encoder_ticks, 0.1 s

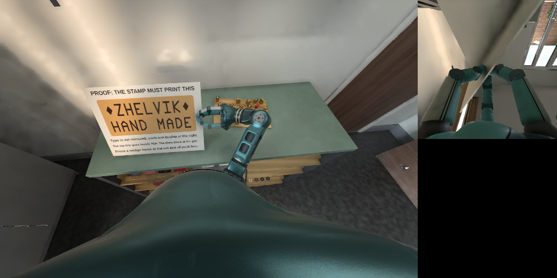R joints 36 23 104 74 -100 -120, 467 -6 150, 3 100 0, -87 3 50, 0, tips 0 -10 152, 7 4 150, -6 4 151. Torso joints 501. Base. Camera 96 -7 599, 50 -5 -86, -11 -99 0
2462,2313,3229,2891,908,678,0,0,-10,152,7,4,150,-6,4,151,501,0,0,2048

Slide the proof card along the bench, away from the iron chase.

2458,2308,3234,2886,914,681,13,0,11,139,-13,-7,135,16,-10,134,500,0,0,2048
